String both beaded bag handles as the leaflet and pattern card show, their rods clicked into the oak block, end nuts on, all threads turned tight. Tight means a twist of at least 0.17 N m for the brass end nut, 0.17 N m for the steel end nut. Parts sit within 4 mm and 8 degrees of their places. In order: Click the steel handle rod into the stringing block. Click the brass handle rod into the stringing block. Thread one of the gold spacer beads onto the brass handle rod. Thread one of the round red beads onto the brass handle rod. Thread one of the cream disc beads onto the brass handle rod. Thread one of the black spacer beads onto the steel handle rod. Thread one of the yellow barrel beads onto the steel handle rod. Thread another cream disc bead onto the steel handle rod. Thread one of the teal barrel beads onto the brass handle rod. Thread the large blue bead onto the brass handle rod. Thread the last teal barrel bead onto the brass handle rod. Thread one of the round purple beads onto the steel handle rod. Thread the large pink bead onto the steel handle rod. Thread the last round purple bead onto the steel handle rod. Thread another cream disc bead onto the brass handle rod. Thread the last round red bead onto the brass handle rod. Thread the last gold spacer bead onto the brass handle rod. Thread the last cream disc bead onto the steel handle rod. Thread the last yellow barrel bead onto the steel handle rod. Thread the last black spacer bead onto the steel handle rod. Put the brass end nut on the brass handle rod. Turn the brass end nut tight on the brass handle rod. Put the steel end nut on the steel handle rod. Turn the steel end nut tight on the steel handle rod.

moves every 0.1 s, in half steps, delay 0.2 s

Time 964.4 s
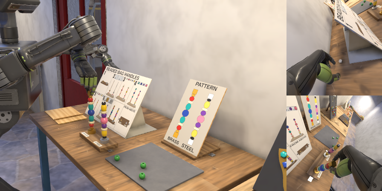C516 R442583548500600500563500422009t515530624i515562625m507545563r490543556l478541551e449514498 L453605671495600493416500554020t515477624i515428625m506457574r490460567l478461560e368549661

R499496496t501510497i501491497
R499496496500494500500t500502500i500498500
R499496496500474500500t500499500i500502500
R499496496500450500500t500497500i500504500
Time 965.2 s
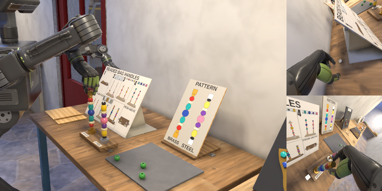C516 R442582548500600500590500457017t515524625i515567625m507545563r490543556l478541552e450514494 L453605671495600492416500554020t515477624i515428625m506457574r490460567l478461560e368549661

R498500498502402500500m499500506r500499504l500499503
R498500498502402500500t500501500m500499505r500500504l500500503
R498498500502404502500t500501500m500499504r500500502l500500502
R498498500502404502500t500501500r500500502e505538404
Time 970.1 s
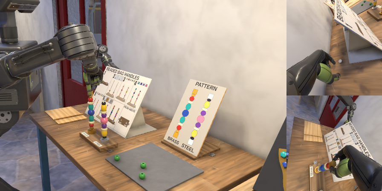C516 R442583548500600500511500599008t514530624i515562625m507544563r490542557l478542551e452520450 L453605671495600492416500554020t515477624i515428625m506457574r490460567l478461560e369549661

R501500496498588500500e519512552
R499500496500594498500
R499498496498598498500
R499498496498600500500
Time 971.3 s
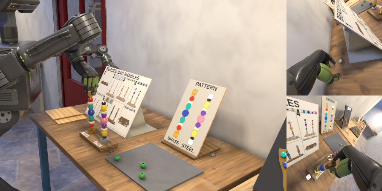C516 R442583548500600500580500440008t515530625i515561625m507545562r490542556l478542551e449513494 L453605671495600493416500554020t515477624i515428625m506457574r490460567l478461560e369549661

hold
hold
R499498496500500500500
Rt503513496i502489496r500501500
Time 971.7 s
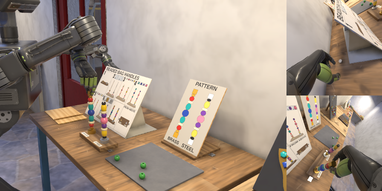C516 R442583548500600500563500422008t515530625i515561625m507545562r490542556l478542551e449515499 L453605671495600493416500554020t515477624i515428625m506457574r490460567l478461560e368548661

R497496496t501506499i501496499
R497496496500498500500t500499500i500501500r500499500
R500496498500478500500t500497500i500503500r500499500
R500496498500454500500t500496500i500505500
R500498498502430500500t500493499i499509500m500499504r500499504l500499503
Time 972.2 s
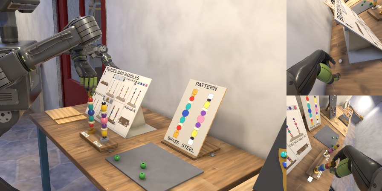C516 R442583547500600500563500422010t515528625i516562625m507545562r490543556l478542551e449515499 L453605671495600493416500554020t515477624i515428625m506457574r490460567l478461560e368548661

R500500498502410500500t500495499i499507500m500499506e500474452
R500498498502402500500t500498500m500500507r500497504l501498506e498468438
R498498498500402500500m500500506r500499505l500500504e514500423
R498498498500402502500m500500505
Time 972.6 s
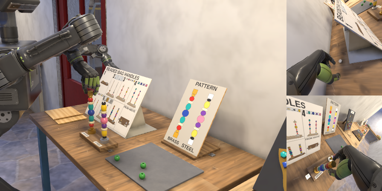C516 R442583548500600500593500463020t515522624i515571625m507544566r490541559l478541553e450512491 L453605671495600492416500554020t515477624i515428625m506457574r490460567l478461560e368549661

R498500498502402502500m500500502r500501503l500500502
R498498498502402502500m500500502r500500502
R498498498502402502500r500500502e505538402
R498498500502406500500l501500501
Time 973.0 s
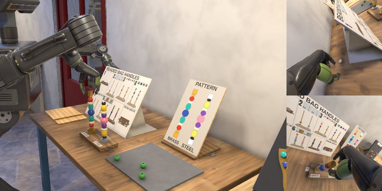C516 R442583548500600500593500537021t515522625i515572625m507544572r490540564l478540557e453515472 L453605671495600493416500554020t515477624i515428625m506457574r490460567l478461560e368549661

R498500500502410500500m500500501
R498500500502416502500l500499501
R498498500502420502500l500499501
R500496498502422502500
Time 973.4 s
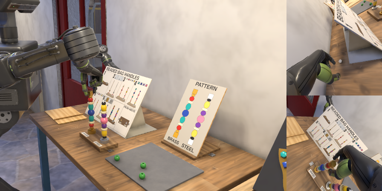C516 R442583548501600499538501593021t515522625i515572625m507544574r490540566l479540559e454525451 L453605671495600493416500554020t515477624i515428625m506457574r490460567l478461560e368549661

R500498498502422502500e514564502
R498498498502420502500
R498500498500414500500
R498498498500406500500
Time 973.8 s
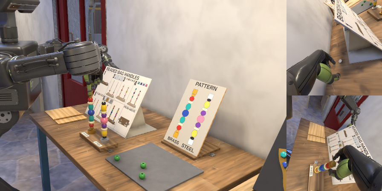C516 R442582548500600500486500599020t515522625i515572625m507544574r490540566l479539560e455534449 L453605671495600493416500554020t515477624i515428625m506457574r490460567l478461560e368549661

R496500499500402500500
R496500497502400500500
R497498496502398500500e510512589 Le504500499
R497498496500400500500
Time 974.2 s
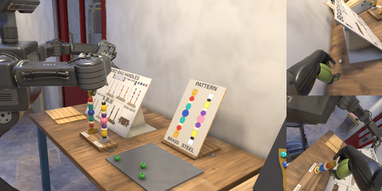C516 R442583548500600500426500568020t515522625i515572625m507544574r490540566l479539560e459545460 L453605671495600493416500554020t515477624i515428625m506457574r490460567l478461560e368549661

R497500496500410498500
R497500496500424498500e495480569
R499498496500450498500e494464547
Le504500499
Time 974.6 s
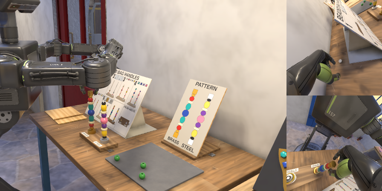C516 R441583548499600501400499500020t515522625i515572625m507544574r490540566l479539560e460548479 L453605671495600493416500554020t515477624i515428625m506457574r490460567l478461560e368549661

R499498496500496498500
hold
hold
hold
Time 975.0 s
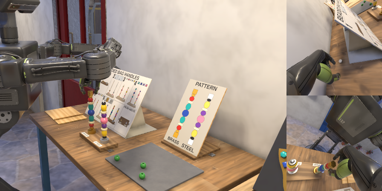C516 R441582548500600501403500477020t515522625i515572625m507544574r490540566l479539560e460542483 L453604671495600493416500554020t515477624i515428625m506457574r490460567l478461560e368549661

Rt500506500i500496500
hold
Rt500506500i500496500
Rt500505500i500496500
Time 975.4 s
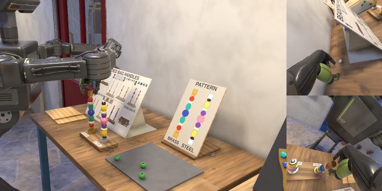C516 R442583548500600500403500477019t515523625i515571625m507544574r490540566l479539560e460543484 L453605671495600492416500554020t515477624i515428625m506457574r490460567l478461560e368549661

Rt500500499i500496500
Ri500495500
Ri500495500
Rt500499500i500495500
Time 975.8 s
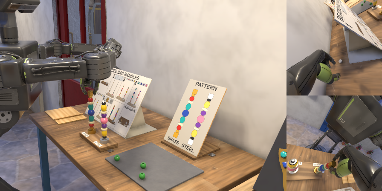C516 R442583548500600500403500477011t515528625i515566625m507544574r490540566l479539560e460543484 L453605671495600493416500554020t515477624i515428625m506457574r490460567l478461560e368549661

Ri500499499
Rt501506499i501494498m500500499r500500499l500500499
Rt501512497i502489496m500500497r500500497l501500497
Rt501514497i502487496
R498498498500504500500i502487496m500500497r500500497l501501497
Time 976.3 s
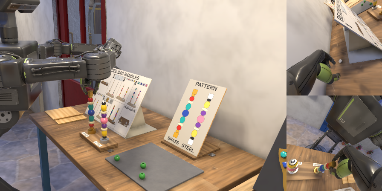C516 R441583548500600500403500477010t515528624i515562625m507544574r490540565l478539559e460543484 L453605671495600493416500554020t515477624i515428625m506457574r490460567l478461560e368549661

R498498498500526500500m500500497r500500497l501500497
R498498498500550500500i502487496m500500497r500500497l500500498
R500498498500574500500m500500497r500500497l500500498
R500500498500592500500e500492423
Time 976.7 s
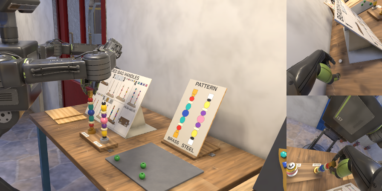C516 R441583548500600500400500497008t514529624i516561625m507544569r490540561l479539555e460543479 L453605671495600492416500554020t515477624i515428625m506457574r490460567l478461560e368549661

R500500498500598500500m500500497r500501497l500501498
R500498498500598500500
R500500498500600500500t503512497m500500497l500501498e483470420
R500500498500598500500m500500497r499501499
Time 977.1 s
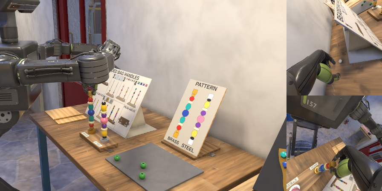C516 R442583548500600499417501556008t514529624i516561625m507544566r490540558l479540553e460542465 L453605671495600493416500554020t515477624i515428625m506457574r490460567l478461560e368549661

R500498498500590500500e476434453
R500498498500582498500
R499500496500576498500m499501499r500502499l500501499
R499500496502572500500e476430501
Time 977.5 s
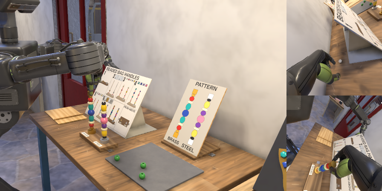C516 R442583548500600499474501597008t515529624i515561625m507544563r490541557l478541551e456532451 L453605671495600492416500554020t515477624i515428625m506457574r490460567l478461560e368549661

R499500496500570500500
R499500496498572500500e501484524
R499500496498580500500e521526536
R499500494500588500500
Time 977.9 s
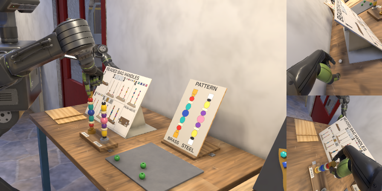C516 R442583548500600499528501596009t515529624i515561625m506545562r490543556l478542551e451517451 L453605671495600492416500554020t515477624i515428625m506457574r490460567l478461560e368549661

R499500494500594498500
R497500496498600498500
R497500496498600498500
R499500494498600500500e486472607
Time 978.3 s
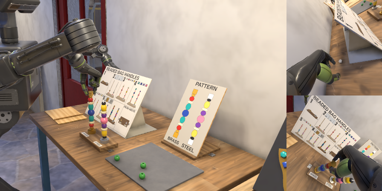C516 R442583548500600501582500557009t515529624i516561625m506545562r490543556l478542550e453517462 L453605671495600493416500554020t515477624i515428625m506457574r490460567l478461560e368549661

R499498494498602500500e475468602
R497498496498602498500
R497498496498600498500e486510580
R497498496500592500500
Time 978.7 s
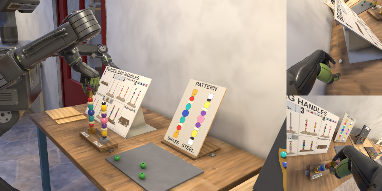C516 R442583548500600500597500474009t515529624i516561625m506545562r490543556l478542550e449509489 L453605671495600493416500554020t515477624i515428625m506457574r490460567l478461560e368549661

R497498496500578500500
R497498496500558500500
R498498498500530500500
hold
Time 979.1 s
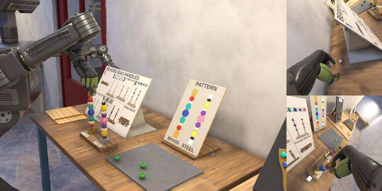C516 R442583548500600500569500427009t515529624i516561625m506545562r490543556l478542550e448512497 L453605671495600493416500554020t515477624i515428625m506457574r490460567l478461560e368549661

hold
Ri502489497
R498496498500494500500t501505499i501495499
R498496498500474500500t500499500i500501500
R499498496500448500500t500497500i500502500
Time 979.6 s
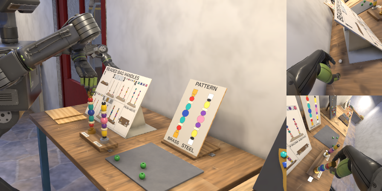C516 R442583548500600500563500422009t515529624i516561625m506545562r490543556l478542550e448513499 L453605671495600493416500554020t515477624i515428625m506457574r490460567l478461560e368549661

R499498496500424500500t499495500i499504500
R500498498502408500500t499493500i499508500m500500502r500499502l500499501
R500498498502400500500t500494500m500499507r500499504l501498505e515496431
R498500498500398502500t500498500m500499505l500498504
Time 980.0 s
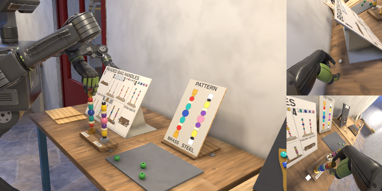C516 R442583548500600499587500450014t515525624i516564626m506545562r490543556l478542550e449512494 L453605671495600492416500554020t515477624i515428625m506457574r490460567l478461560e368549661

R498500498500398502500t500501500m500499507r500499506l500500504
R498500498502398502500t500502500m500500505l500499504e513528399
R498498498502400500500m500500505r500499504l501499504
R498498498502400500500r500500502
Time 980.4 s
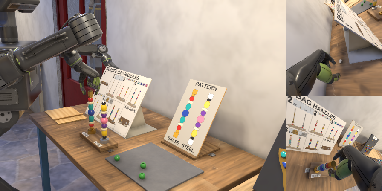C516 R442583548499600499597501525021t515521624i515571626m506544569r490541561l478540555e453514476 L453605671495600493416500554020t515477624i515428625m506457574r490460567l478461560e368549661

R498498500502408502500m500500502r500500502l501500502e497532420
R498498500502416502500e492518443
R498498500502420502500r500499501
R500498500502424502500
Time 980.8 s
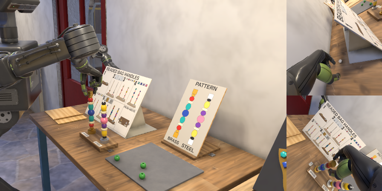C516 R442583548501600499554501584020t515522624i515571626m506543573r490541565l479539559e453521455 L453605671495600493416500554020t515477624i515428625m506457574r490460567l478461560e368549661

R500498498502424502500e513556488
R498500498502422502500e523592505
R498500498502414502500e526606527
R498500498500418500500
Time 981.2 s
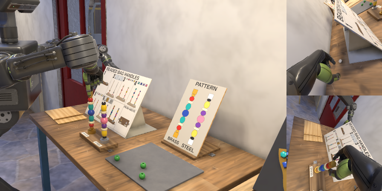C516 R442583548501600499497501600020t515522624i515571626m506543574r490540566l479539560e454529449 L453605671495600492416500554020t515477624i515428625m506457574r490460567l478461560e368549661

R498498498500428500500
R496496499502450500500
R497498496502478500500
hold
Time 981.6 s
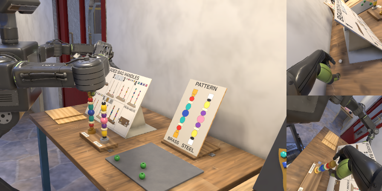C516 R442583548500600500441500581020t515522624i515571626m506543574r490540566l479539560e459545456 L453605671495600493416500554020t515477624i515428625m506457574r490460567l478461560e368549661

hold
hold
hold
Rt500505500i500494500
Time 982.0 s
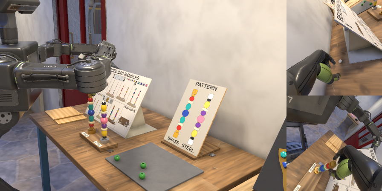C516 R442583548500600500433499574020t515522624i515571626m506543574r490540566l479539560e459547458 L453605671495600493416500554020t515477624i515428625m506457574r490460567l478461560e368549661

hold
R498498498t500505500i500494500
Rt500505500i501494500
Rt500504500i501494500
Rt500499500i501494500
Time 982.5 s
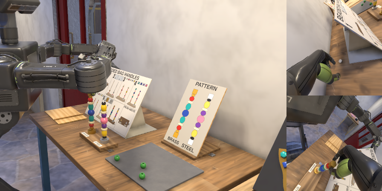C516 R442583548500600500433500575013t515527624i515566626m506543574r490540566l479539560e459547458 L453605671495600493416500554020t515477624i515428625m506457574r490460567l478461560e368549661

Rt500505499i500494499
Rt501515496i502486495m500500498r500501498l500500498
Rt502525491i503478490m500500497r500500497l500500497
Rt503527490i505476489m500500497r500500497l501500497
R498498498500504500500t503527490i505475489m500500497r500500497l501500497
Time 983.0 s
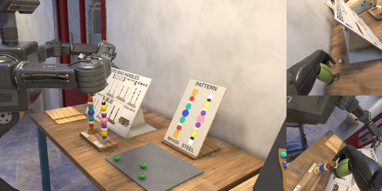C516 R442583548500600500433500575009t515528625i516561626m506543574r490540566l479539559e459546458 L453605671495600493416500554020t515477624i515428625m506457574r490460567l478461560e368549661

R498498498500524500500m500500497r500500497
R500498498500550498500m500500497r500500497l500500498
R499498496500570498500m500500497r500500497l500500498
R499498496500580500500e485446462
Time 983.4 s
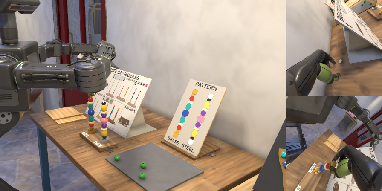C516 R442583548500600500440500580007t515530624i515560625m506544570r490540562l479539556e459546456 L453605671495600493416500554020t515477624i515428625m506457574r490460567l478461560e368549661

R500498498500582500500m500500497r500501497l500501498
R500498498500580500500
R499498496500578500500m500500497l500501498e489442510
R499498496498580500500m500501498r499501499l500501499
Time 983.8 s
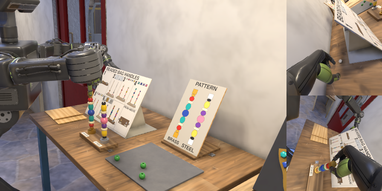C516 R442583548500600500492500600007t514530624i515561625m506544566r491540559l479539553e456536449 L453604671495600492416500554020t515477624i515428625m506457574r490460567l478461560e368548661

R499498496498582500500
R499498496500588500500
R499498494500596500500m500500499r500501499l500501499e501456587
R499498494498598498500
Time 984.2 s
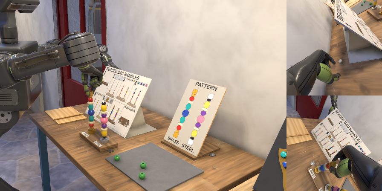C516 R442583548500600500558500582008t514530624i515561625m507545563r490541557l478541552e455523458 L453605671495600492416500554020t515477624i515428625m506457574r490460567l478461560e368549661

R499498496498600498500
R499498494498600500500e486472605
R499498494500600500500
R497498494498600498500e476478590
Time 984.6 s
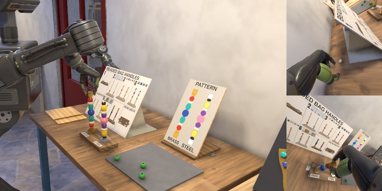C516 R442583548500600500598500521008t514530624i515561625m507545563r490542556l478542551e453515479 L453605671495600492416500554020t515477624i515428625m506457574r490460567l478461560e368549661

R497496494498600498500
R497496494498588498500
R497496494500570500500
R497496494500544500500t509526491r500501500
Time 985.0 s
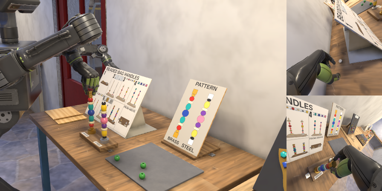C516 R442583548500600500590500456007t512530624i516560625m507545563r490542556l478542551e450513493 L453605671495600492416500554020t515477624i515428625m506457574r490460567l478461560e368549661

R495496495500518500500
Rt512527490i504477490
hold
Rt510524492i502479491
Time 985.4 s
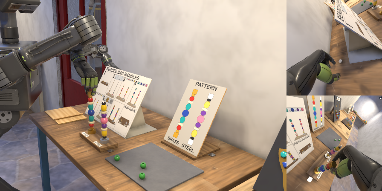C516 R442583548501600500569499428008t510530624i516560625m507545563r490543556l478542551e449514498 L453605671495600493416500554020t515477624i515428625m506457574r490460567l478461560e368549661

Rt502511497i496490496
R502496500t497499500i496500500
R500496498500484502500t498497500i498502500
R497496496500462502500t500496500i499504500
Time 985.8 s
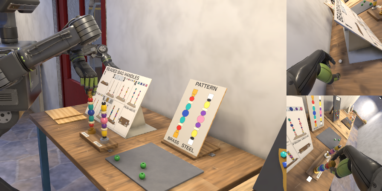C516 R442583547501600500569499428008t512530624i520560626m507545563r490543556l478542551e449514498 L453604671495600493416500554020t515477624i515428625m506457574r490460567l478461560e368549661

R497496496502440500500t502492500i498510500m500499504r500499502l500499501e504488471
R498498498502422500500t504494500i498510500m500498507r500499504l501498505e500478458
R500500498500414500500t503497500i498506500m500499508l500499504
R500500498500412500500t502501500m500500506r500498506l500500504e511498434
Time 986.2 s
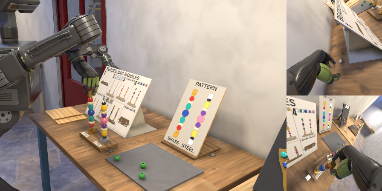C516 R442583548500600500586500449016t511524624i517565626m507544563r490543556l478542551e449513494 L453605671495600493416500554020t515477624i515428625m506457574r490460567l478461560e368549661

R500500498502412502500t501501500m500501504r500499505l500499504
R498500498502412502500t501501500m500500502r500499505l501499504
R498500498500424500500m500500502r500500502l501499503e511520428
R498500498500438500500r500500502
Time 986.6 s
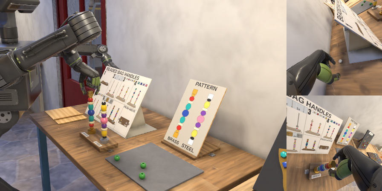C516 R442583548500600500599500514020t514522624i515572626m507543572r490540563l478540556e452512479 L453605671495600492416500554020t515477624i515428625m506457574r490460567l478461560e368549661

R498498498502462500500r500500501
R498498498502486500500
hold
hold
